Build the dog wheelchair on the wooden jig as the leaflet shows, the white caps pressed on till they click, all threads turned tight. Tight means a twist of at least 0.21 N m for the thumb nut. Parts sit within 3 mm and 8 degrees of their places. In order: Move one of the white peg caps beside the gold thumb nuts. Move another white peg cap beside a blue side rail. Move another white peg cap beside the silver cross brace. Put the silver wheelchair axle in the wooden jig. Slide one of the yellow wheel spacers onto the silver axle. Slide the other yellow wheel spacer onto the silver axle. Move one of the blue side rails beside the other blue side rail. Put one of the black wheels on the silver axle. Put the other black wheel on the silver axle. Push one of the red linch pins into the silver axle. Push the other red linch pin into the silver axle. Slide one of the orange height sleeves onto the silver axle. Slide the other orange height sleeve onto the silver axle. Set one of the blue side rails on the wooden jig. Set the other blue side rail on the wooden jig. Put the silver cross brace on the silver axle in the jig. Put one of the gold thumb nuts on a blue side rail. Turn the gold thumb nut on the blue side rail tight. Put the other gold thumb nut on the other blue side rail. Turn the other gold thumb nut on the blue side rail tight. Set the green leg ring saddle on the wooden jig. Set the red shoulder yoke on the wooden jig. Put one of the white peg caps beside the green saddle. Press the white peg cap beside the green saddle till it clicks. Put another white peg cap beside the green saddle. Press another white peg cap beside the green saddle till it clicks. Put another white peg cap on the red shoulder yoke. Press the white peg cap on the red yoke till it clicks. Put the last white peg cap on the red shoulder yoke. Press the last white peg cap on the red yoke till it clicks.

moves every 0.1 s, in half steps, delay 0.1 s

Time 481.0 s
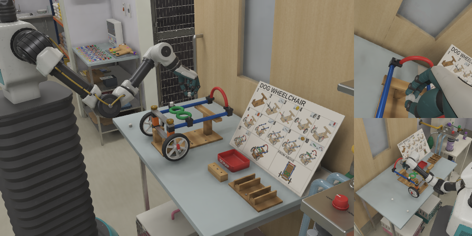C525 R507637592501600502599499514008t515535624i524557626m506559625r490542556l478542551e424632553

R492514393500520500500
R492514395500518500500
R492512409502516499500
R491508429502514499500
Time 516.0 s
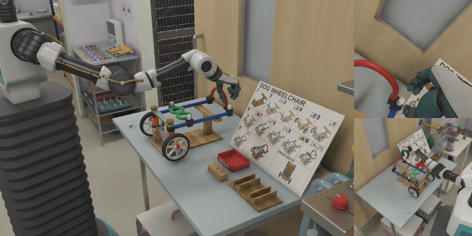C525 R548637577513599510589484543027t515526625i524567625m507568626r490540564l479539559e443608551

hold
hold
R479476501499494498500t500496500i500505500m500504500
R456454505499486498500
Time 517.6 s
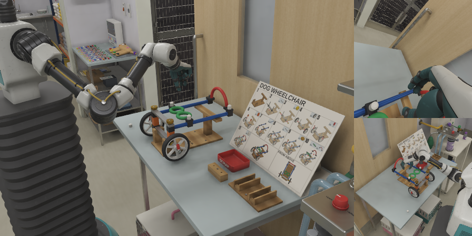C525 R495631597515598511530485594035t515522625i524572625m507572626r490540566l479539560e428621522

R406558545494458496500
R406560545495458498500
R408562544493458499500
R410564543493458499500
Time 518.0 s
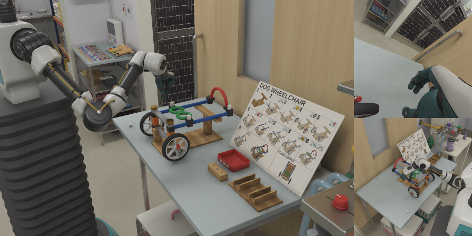C525 R478642605514598511504488599035t515522625i524572625m507572626r490540566l479539560e422628525

R407564542493458499500
R406562540493460499500
R405562538493460499500
R405562538493458499500
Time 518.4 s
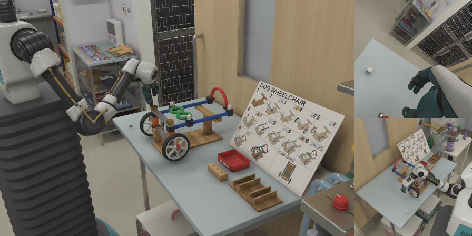C525 R457657614512599509472494596035t515522625i524572625m507572626r490540566l479539560e407643540

R404560536493458499500
R406558536493460499500
R417546530496466500500
R432536524496472500500
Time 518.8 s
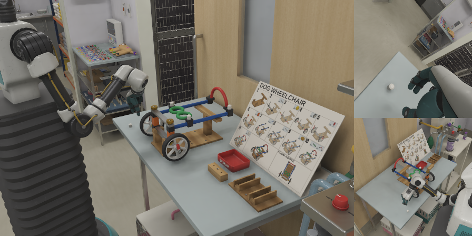C525 R441668620511599509450498586035t515522625i524572625m507572626r490540566l479539560e394649552

R453524513496480500500
R470514507497486499500
R486506504
hold
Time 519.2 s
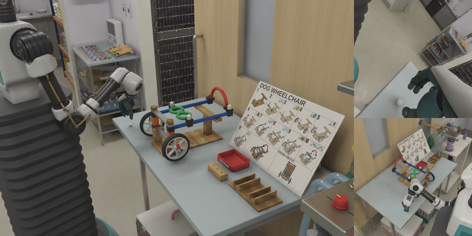C525 R432673622510599508439500579035t515522625i524572625m507572626r490540566l479539560e384651561

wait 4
R499498503
hold
R499498503
hold
hold
R501518502498500501500
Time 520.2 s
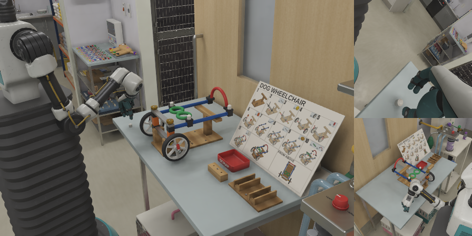C525 R432673623510599508439500579035t515522625i524572625m507572626r490540566l479539560e383651562

R502538504
R503548505
R503544505
R502534504
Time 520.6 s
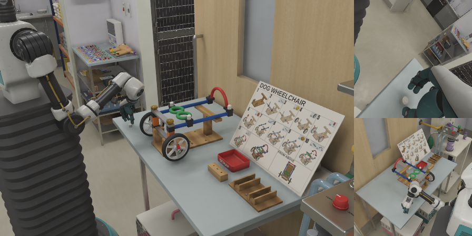C525 R433681623509599507439500579035t515522625i524572625m507572626r490540566l479539560e382651562

R501524502
R501512502
R498504501
hold
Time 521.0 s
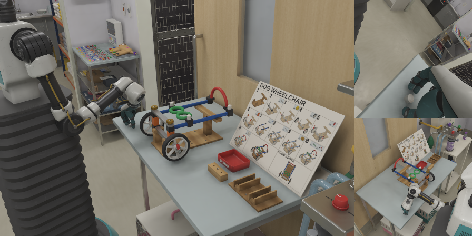C525 R434685623509599507439500579035t515522625i524572625m507572626r490540566l479539560e382651561

Rt500507500i500496501m500494500
Ri500496501
Rt500507500i500495500m500494500
Rt500506499i500492499m500494499
Rt500505500i500492500m500494500
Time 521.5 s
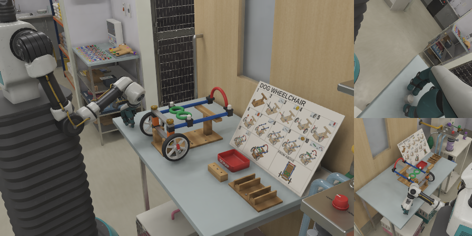C525 R433685624509599507439500579024t515528625i524569626m507566626r490540566l479539560e382651561

Rt500504500i500494500m500495500
Rt500504500i500494500m500495500
Rt500505500i500493500m500494500
Rt500500499i500493500m500499500
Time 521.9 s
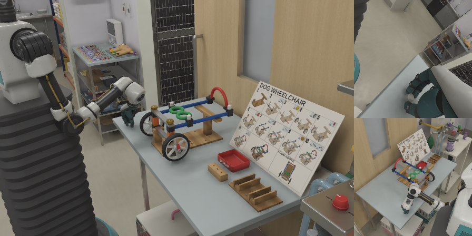C525 R434685623509599507439500579012t515533625i524561626m507559626r490540566l479539560e382651561

Rt500504499i499497499m499498499
Rt501510497i499497498m499497498r500500499l500500499
Rt502516495i498495497m499494497r500500497l500500497
Rt502516495i498494497m500494497l501500497
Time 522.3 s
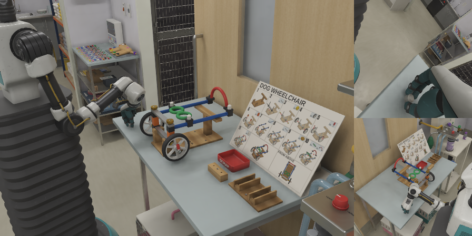C525 R434685623509599507439500579010t515533625i524559626m506558625r490540566l479539560e382651561

R498492501t501512496r500500497
R498484501t500510497r500500497l501501497
R499474503t500508497i499494498m500496498
R499470503r500500497
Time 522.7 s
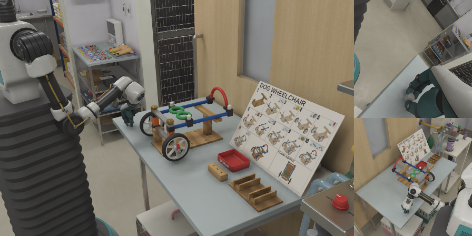C525 R434684623510599507439500579008t515535624i523559625m506558625r490540562l479539556e382651561

R499478503r500501497l500500498
R498490501l500500498
hold
Rr500501498l500501498
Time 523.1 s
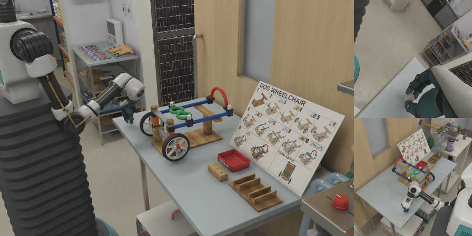C525 R434681623510599507439500579009t515535624i524559625m506558625r490541558l479540553e383651562

hold
R498484501502500499500
R500458500505500496500t500509498r499501499l500501499
R508428498506504493500
R519404498506510493500
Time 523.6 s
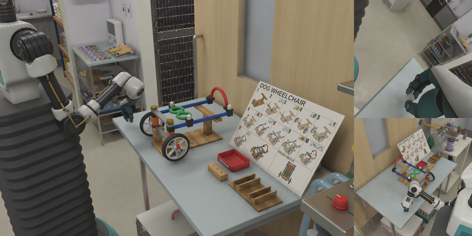C525 R434677623511599509439500579009t515535624i524559625m506558625r490542557l479541551e383651561

R532394498506516495500
R547392497506522495500
R562400495507528497500t500511496m500495498
R573410494506534499500t500509497m500496498
